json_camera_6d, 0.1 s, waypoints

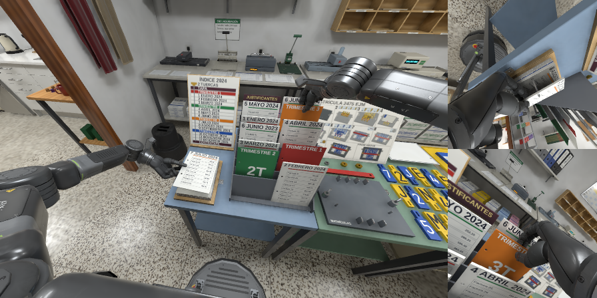R 312 -164 579, 5 49 87, 14 -87 48, 14, tips 15 32 125, 24 61 125, 6 61 126, -10 40 66, -22 39 59. L -176 82 668, 99 1 -15, -8 -78 -62, 0, tips 16 -38 125, 23 -52 126, 6 -52 125, -10 -43 56, -22 -42 51. Base. Head 8 45. Camera 600, 0 -70 -71
{"right": {"position": [0.312, -0.164, 0.579], "rotation": [-0.989, -0.101, 0.109, 0.141, -0.866, 0.480], "gripper": 0.014, "thumb": [0.015, 0.032, 0.125], "index": [0.024, 0.061, 0.125], "middle": [0.006, 0.061, 0.126], "ring": [-0.010, 0.040, 0.066], "little": [-0.022, 0.039, 0.059]}, "left": {"position": [-0.176, 0.082, 0.668], "rotation": [0.124, -0.620, 0.774, -0.081, -0.784, -0.615], "gripper": 0.000, "thumb": [0.016, -0.038, 0.125], "index": [0.023, -0.052, 0.126], "middle": [0.006, -0.052, 0.125], "ring": [-0.010, -0.043, 0.056], "little": [-0.022, -0.042, 0.051]}, "base": [0.000, 0.000, 0.000], "head": [0.141, 0.786]}

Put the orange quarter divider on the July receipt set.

{"right": {"position": [0.311, -0.164, 0.579], "rotation": [-0.989, -0.103, 0.106, 0.143, -0.850, 0.507], "gripper": 0.012, "thumb": [0.015, 0.035, 0.125], "index": [0.024, 0.059, 0.125], "middle": [0.006, 0.059, 0.126], "ring": [-0.010, 0.040, 0.066], "little": [-0.022, 0.039, 0.059]}, "left": {"position": [-0.176, 0.082, 0.669], "rotation": [0.122, -0.622, 0.774, -0.061, -0.783, -0.619], "gripper": 0.000, "thumb": [0.020, -0.056, 0.118], "index": [0.021, -0.041, 0.122], "middle": [0.005, -0.047, 0.121], "ring": [-0.010, -0.042, 0.056], "little": [-0.021, -0.042, 0.051]}, "base": [0.000, -0.001, 0.001], "head": [0.133, 0.786]}
